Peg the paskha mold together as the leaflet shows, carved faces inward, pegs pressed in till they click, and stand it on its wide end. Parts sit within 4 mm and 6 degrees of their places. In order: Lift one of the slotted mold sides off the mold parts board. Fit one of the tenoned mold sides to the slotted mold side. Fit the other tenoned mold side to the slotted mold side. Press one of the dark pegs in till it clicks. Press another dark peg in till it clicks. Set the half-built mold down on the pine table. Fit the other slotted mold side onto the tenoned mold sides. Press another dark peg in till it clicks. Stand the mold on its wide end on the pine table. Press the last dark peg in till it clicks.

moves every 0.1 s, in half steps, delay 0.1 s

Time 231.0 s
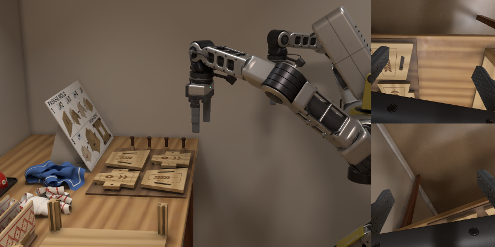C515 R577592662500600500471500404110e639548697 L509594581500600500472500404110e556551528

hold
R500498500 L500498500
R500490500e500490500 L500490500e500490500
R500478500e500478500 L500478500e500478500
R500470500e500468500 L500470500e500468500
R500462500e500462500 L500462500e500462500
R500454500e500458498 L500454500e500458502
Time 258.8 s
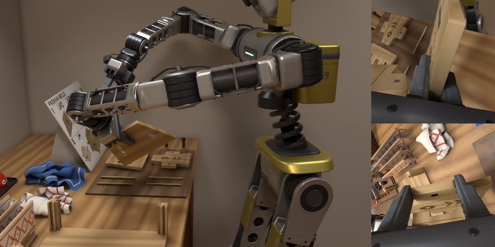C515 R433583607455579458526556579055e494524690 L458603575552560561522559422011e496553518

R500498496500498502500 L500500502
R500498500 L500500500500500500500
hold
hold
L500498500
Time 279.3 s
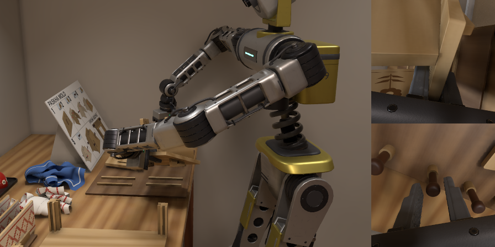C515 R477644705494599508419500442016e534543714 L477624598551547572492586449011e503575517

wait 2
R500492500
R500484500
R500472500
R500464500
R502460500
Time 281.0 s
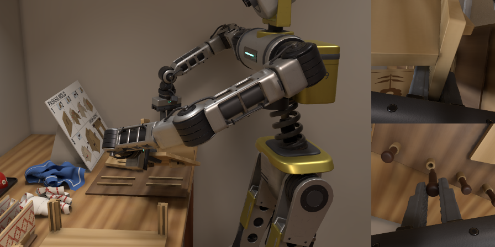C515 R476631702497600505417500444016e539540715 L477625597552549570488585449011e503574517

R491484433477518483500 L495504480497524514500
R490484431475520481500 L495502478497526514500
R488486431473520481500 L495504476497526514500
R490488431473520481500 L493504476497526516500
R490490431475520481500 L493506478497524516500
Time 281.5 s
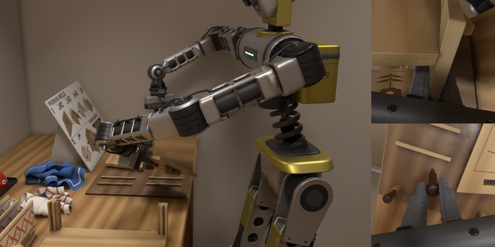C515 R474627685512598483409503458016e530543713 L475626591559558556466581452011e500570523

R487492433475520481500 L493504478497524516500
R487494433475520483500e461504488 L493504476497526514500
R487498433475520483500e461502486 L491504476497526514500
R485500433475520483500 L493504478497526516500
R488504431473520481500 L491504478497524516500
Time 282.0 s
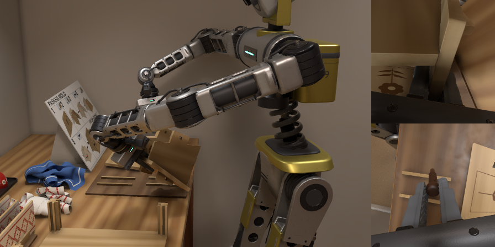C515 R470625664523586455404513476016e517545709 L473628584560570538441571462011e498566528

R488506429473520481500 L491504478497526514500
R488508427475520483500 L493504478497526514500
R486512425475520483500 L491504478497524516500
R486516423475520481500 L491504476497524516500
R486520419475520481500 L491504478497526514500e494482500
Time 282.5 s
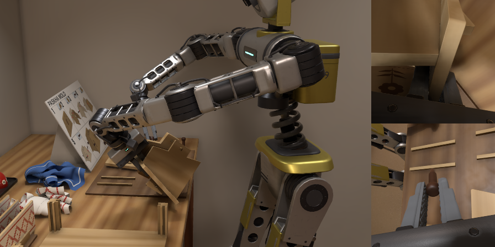C515 R467627647526569433404525488016e510550704 L471630579556579523425561475011e497564528

R486522415473520483500 L491502478495526514500
R487526411473520483500 L489502477495526514500
R487530409475520483500e468548456 L489502477497524514500
R487532405477520483500 L489502477497524514500
R489534405479518483500 L491504480497522514500
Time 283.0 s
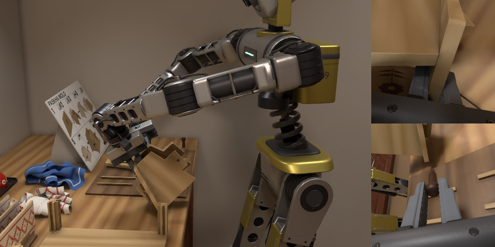C515 R463633623523546414408540497016e500562694 L468631572548588507413548493011e496560527

R494530414481516487500 L493510484497518512500
R498522424486512491500 L495516488498514508500
R505514438492506494500 L496522492500508504500
R510506452496504498500 L500526498
R510502466 L500522500
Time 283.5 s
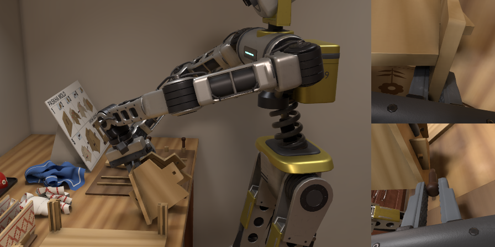C515 R462640601516530406414551501016e497576683 L466635568539592499408539506011e496559525

R507500480500500500500 L500514502
R505500490 L500506500
hold
hold
hold
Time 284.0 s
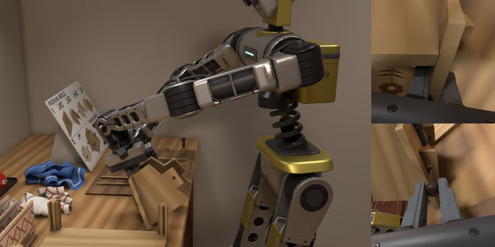C515 R463641596516529406414551501016e497577681 L466638568539592498408539506011e497561527

hold
R502498498
R504498496
R504498494
R504500492
R503500490500502500500
R503500490
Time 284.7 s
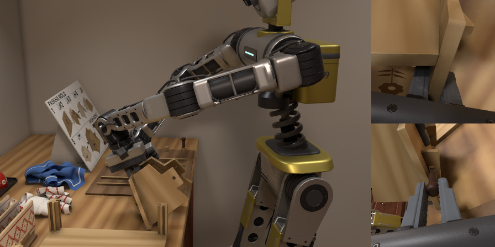C515 R464640594515529406414550501016e497577681 L466638568539592498408539506011e496561527

R503502490
R501502490
R501502490
R500502492
R500500494
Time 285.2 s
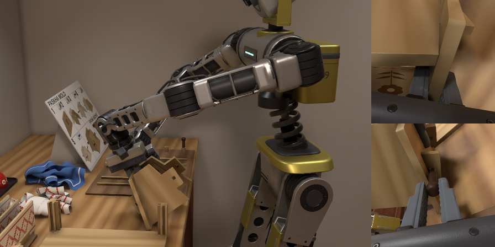C515 R464641592515529405414550502016e497577681 L466638568539592498408539506011e496561527

hold
R500500496
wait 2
R500500494
R500502492
R501502488
R503502488
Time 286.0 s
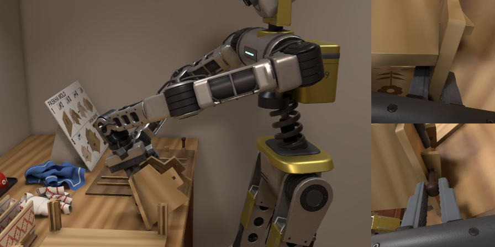C515 R464641591515529405414550502016e496578680 L466638568539592498408539505011e497561527

hold
hold
R500500498
R500500500500500500510
R500500500500500500508
hold
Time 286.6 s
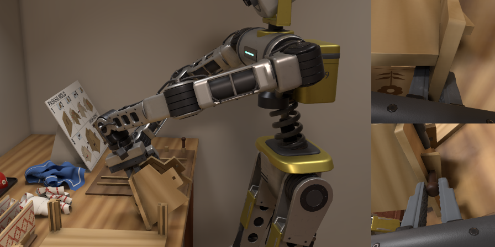C515 R465641590515529405414550502026e496578680 L466638568539592498408539505011e497561527

hold
R500500502
R500498506498500500500
R497498514494502500500e504498506
R497496520492506500500
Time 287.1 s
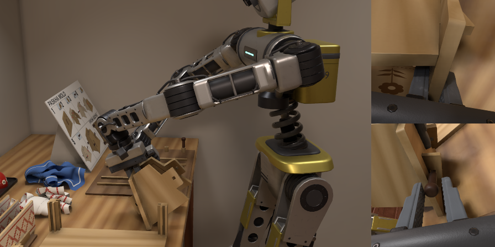C515 R465641591514528405414550502024e497578680 L466638568539592498408539506011e497561527

R497496524490508501500
R497496522490506501500
R497496516492504500500
R500498508496502500500
R500500502
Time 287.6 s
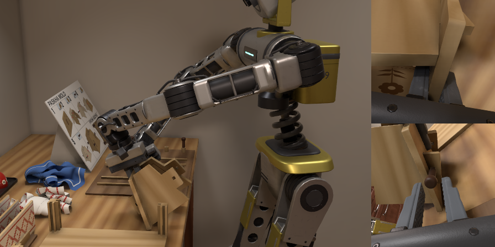C515 R464640596509521403414550502024e500579683 L466638568539592498408539506011e496562527

hold
R500500500500500500476
hold
hold
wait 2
R500502496
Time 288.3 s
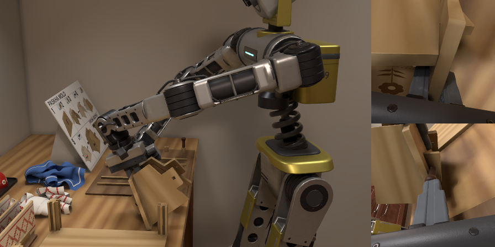C515 R464640596509520403413550502000e500579683 L466638568539592498408539506011e496562527

R501502490
R501502484
R501502482
R501504482
R501504482
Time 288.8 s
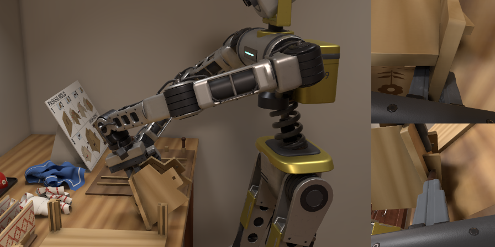C515 R464640593509520403413550503000e499580682 L466638568539592498408539506011e496562527

R501502478
R503502476
R503500476
R503500478
hold
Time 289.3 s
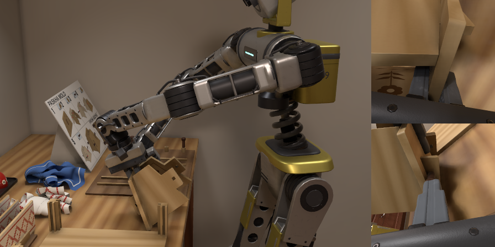C515 R464641591509521403413550503000e499581680 L466638567540592498408540506011e497562526

hold
R504500492
R506498502
R505496518 L502496508
R502494536500500500510 L502486508
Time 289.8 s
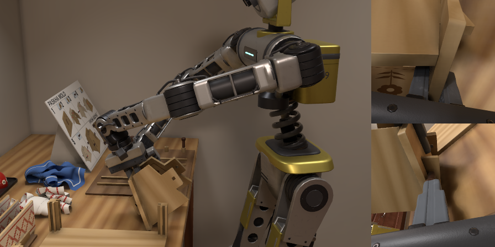C515 R464640591509520403413550502000e499581680 L466638568539592498408540506011e497562526

R501494554504500500508 L500472502500500500500
R507492564510500501500 L500466500
R514492577520498503505e515448553 L500472500
R522494587528498505511e519436559 L500482500
R525494593532498506500e529430562
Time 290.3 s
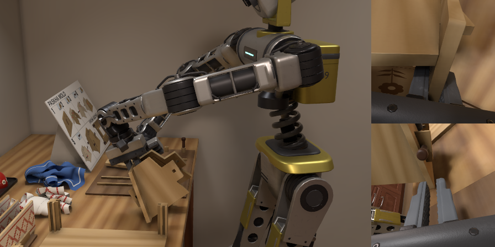C515 R467638611509534406412547509017e504570694 L466632568539592498408539506011e496558524

R529494598536498504505e535430558 Le500492502
R529492598536498504500
R531492598536498506506
R531492600538498506500
R529490600538498506506
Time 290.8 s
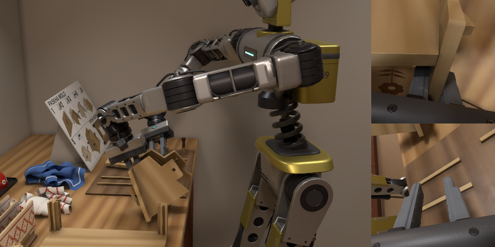C515 R475636638507564423410537523028e516552708 L466632568539592498408539506011e496557524

R529490600536498504500
R529490602536498504500
R529492602538498506500
R529492602538498506500
R529494602538498504500
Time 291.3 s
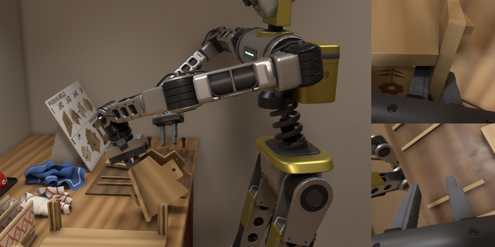C515 R483634665504586450408523532034e534542714 L466632568539592498408539506011e496557524

R529496604538498504503
R529498602536498506500e556482507
R529498602536498506500
R527500598536498504500
R525502589534498504500
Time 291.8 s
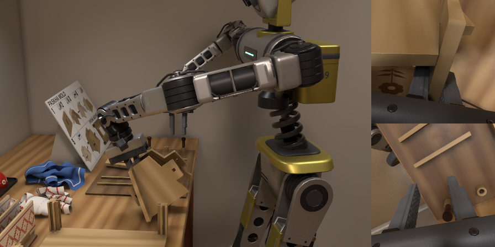C515 R490633690500598479407508536037e546538715 L466632568539592498408539506011e496557524

R519502567524498503500
R512502545516500503500
R507502524
R502500508504500500500
R500500500
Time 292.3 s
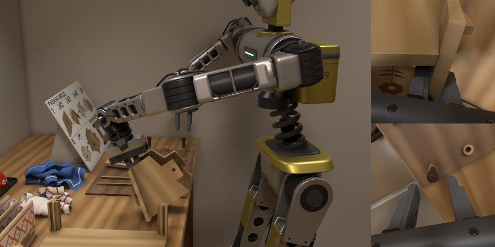C515 R494633704498600495407500536037e552534715 L466632568539592498408539506011e496557524

hold
R500502498
R500508498
R502516498
R502528498
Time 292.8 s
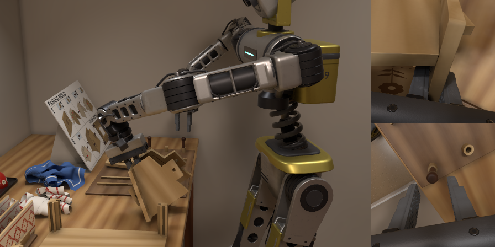C515 R494635703498600496407500536037e550535715 L466632568539592498408539506011e496557524

R502534498498500500500
R502534500
R502530500
R500522500
R500514500
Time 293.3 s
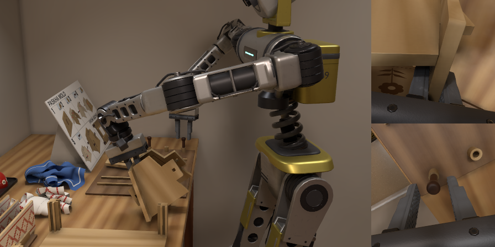C515 R494643703498600495407500536037e546537715 L466632568539592498408539506011e496557524

hold
hold
R500498500500500500463
hold
R500500500
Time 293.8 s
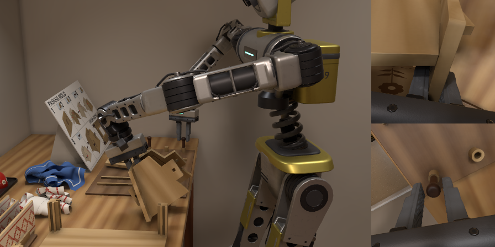C515 R494644703498600495407500536016e545537715 L466632568539592498408539506011e496557524

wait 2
R500492500
R500484500
R500474500e524496501
R500464500
R500460500
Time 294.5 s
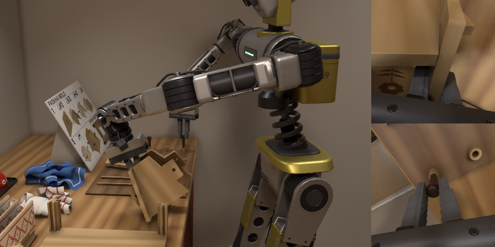C515 R494640703498600495407500536016e549536715 L466632568539592498408539506011e496557524

R502462500
R500470500
R500480500
R500490498
hold
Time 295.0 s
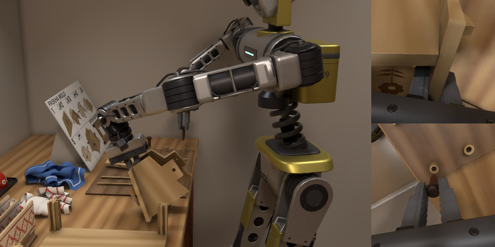C515 R494632703498600495407500536016e553534715 L466632568539592498408539506011e496557524

hold
hold
R498500496498506498500 L500490500500496498500
R497500488494512496500 L498482500500490498500
R493500480490518493500 L494470502500482500500
R491498472486522491500 L494462502500476500500
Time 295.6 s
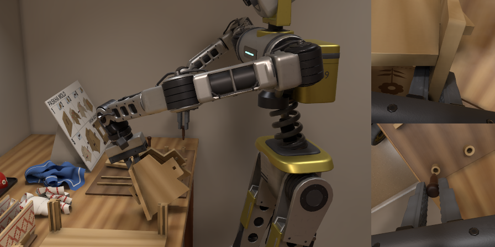C515 R494631702499600493408502540016e552535715 L466631568539592500408539503011e496557524

R492498466485526489500 L492456504500474498500
R490498465485530489500 L492456504500472498500
R490498465485530487500 L492456504500470498500
R490498463485530485500 L492458502500470498500
R490498463485530485500 L492460504500470498500
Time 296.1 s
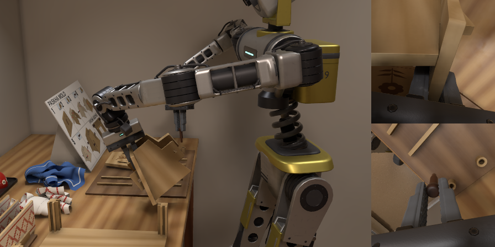C515 R491631693506597478422518560016e547537715 L463620569538592509410539479011e495552518

R490498465485530485500 L490462503500470500500e501476482
R490498467485530485500 L490464503500470500500
R490498465487530483500 L490466501500470498500
R490498465487530481500 L490468501502470498500
R488498465487528481500 L490468501500470500500
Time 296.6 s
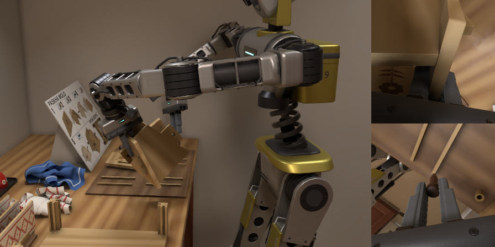C515 R488630684511592463446537576016e541539715 L461610570534592520420539454011e496547513

R488498467489528481500 L492470502500470500500
R490498467489528481500 L492472504502472498500
R488498467489528481500 L490474501502472498500
R488498467489528479500 L490476503500470500500e503480486
R488498467489528477500 L488478501500470500500
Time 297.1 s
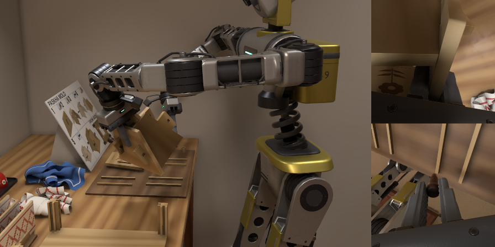C515 R485630675515585449476553581016e534542714 L458603571527592529436539434011e497543508

R488496467489528477500 L490480501500470498500
R486496467491528480500 L490480501502470498500
R486498469491528478500 L488484501502470500500
R486500469491526478500 L488484501500470500500
R488500469491526476500 L490486501500470500500
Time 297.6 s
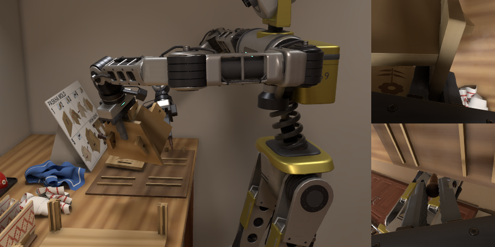C515 R481629666517575437510563577016e528545713 L455598571517592535458539418011e499540504

R486500469493526476500 L490488501502472500500
R486500469493526476500 L490492499502472500500
R484500469491526476500 L488492499500470498500e504486492
R486500469491526476500 L488494499500470500500
R486500469493524476500 L490494501502470500500
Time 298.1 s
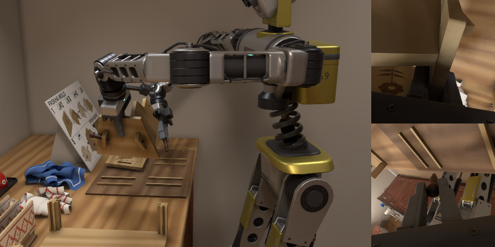C515 R477629656517565426546562564016e522549710 L451596571506592538485538409011e500536501

R485500471493522476500e478504491 L492498500502472500500
R489500481497514486500 L494496500502482500500
hold
R502500500500500500500
R502500500 L500498500
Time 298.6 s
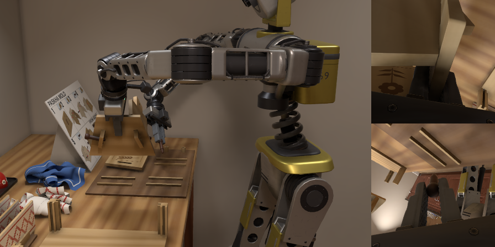C515 R474629651515560422562556555016e519549709 L450596571499592539501539408011e501536499

hold
hold
hold
R493500488497510488500 L496498500500488500500
R485502473493520476500 L490500499500474500500
R482502467493524474500 L488504499502470500500
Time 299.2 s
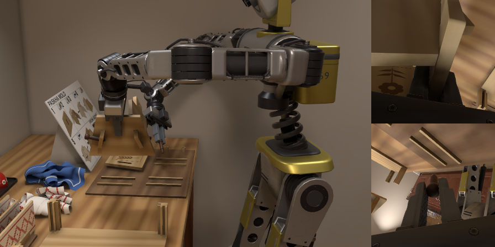C515 R474630651515559420565555553016e518550709 L449596571498592539504539408011e501535499

R482502469493524474500 L488506499502470500500
R482504469493524472500 L490506499500470500500e502490498
R482504469493524472500 L490508499500470500500e500486502
R482504469493524474500 L490510499502470500500e500488502
R482504469493522472500 L490510499502470500500
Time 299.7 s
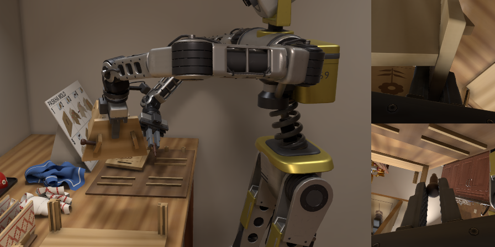C515 R468630642511550414587537532016e512553705 L446598571487592536530538413011e501533499

R482506469493522472500 L490512499500470500500
R480506469493522472500 L488516499500470500500
R480506467493522472500 L488518497502468502500
R480506467493522472500 L490518497502468502500
R480508467493520472500 L490522497500470500500
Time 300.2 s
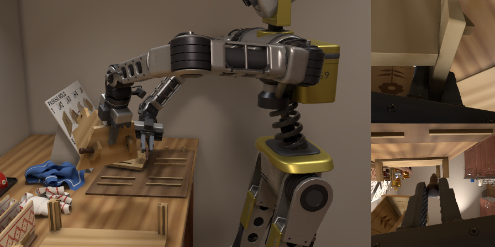C515 R462632632504541409599510509016e507558701 L443604571476592530557539427011e500532502

R480508467491520472500 L490524497500470500500
R480510467491522472500 L490526497500468502500
R480510467493522472500 L490528497500468502500e493496520
R480508467493520472500 L490528499502470500500
R478510467492520470500 L488530497502470500500
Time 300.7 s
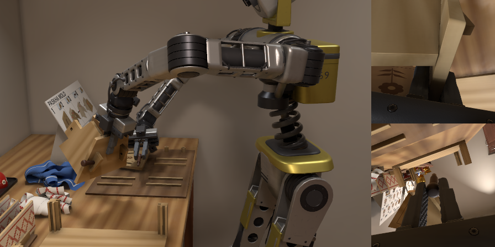C515 R457634624497535406599486491016e503562697 L440611570469592522574538445011e499532506

R478512465492520470500 L490534495500468502500
R478512465491520472500 L492536498500468502500
R478512465491520472500 L492538498500468502500
R478514463491520472500 L490540497500468500500
R476514463491518472500 L490544495500468500500
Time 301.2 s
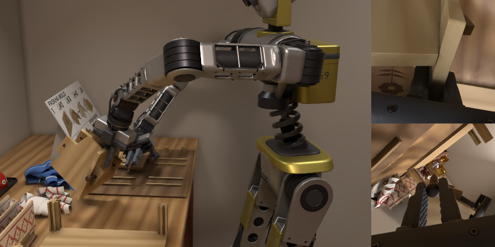C515 R451638614488529405587458476016e499568691 L437620570463592512587538469011e496536512

R478514463489518471500 L492544498500470502500
R478510461491516478500 L494542498500476502500e497542516
R478508461495512484500 L496540498500482502500e502548506
R478506461499506490500 L498536498500488502500e504546502
R482502463 L498532500
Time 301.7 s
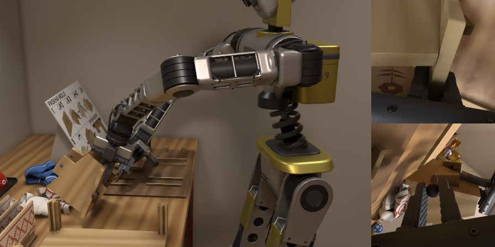C515 R444641603480525405570436468016e495574682 L435634569462592501592538493011e495549518

R487500471 L500522502
R491500482 L500514502
R494500492
hold
hold
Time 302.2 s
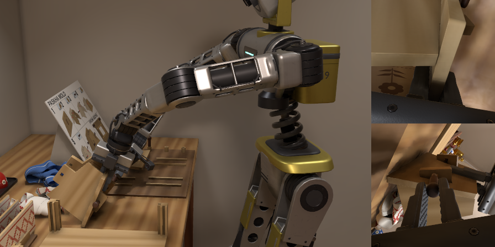C515 R442641597480526405570436468016e493575678 L435638569461592502592539494011e495552519

hold
R498498500498500500500
R498498498
R496498496
R494496496
R494496494
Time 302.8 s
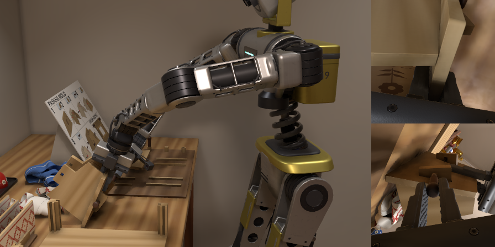C515 R441641597480525405570436468016e493575678 L435638569461592502592539494011e495552519

R496498492
R497500490
R497500490
R497502490
R496502492
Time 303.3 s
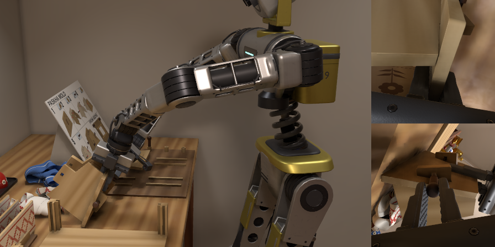C515 R440640594480525405570436468016e492576676 L435638569461592502592539494011e495552519

R498502492
hold
hold
R498500496
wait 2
R498502494
R498502492
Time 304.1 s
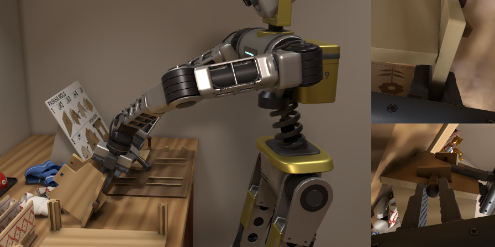C515 R440641593480525405570436468016e492576675 L435638569461592502592539494011e495552518

R499502490 L502504500
R497502490
R496502492
hold
R500500500
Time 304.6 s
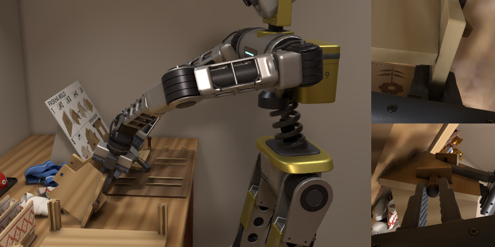C515 R439641592480525405570436469016e491577674 L435638569461592502592539494011e496552518

R500500502500500500510
R500500502500500500508
hold
hold
hold
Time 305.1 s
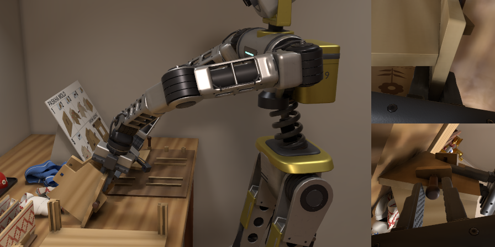C515 R439641592480525405570436468024e492576675 L435638569461592502592539494011e496552518

R502500506498500500500
R503498512496502500500
R503496520496502502500
R505494524496502502500
R503494522496502502500
R503496514496502500500
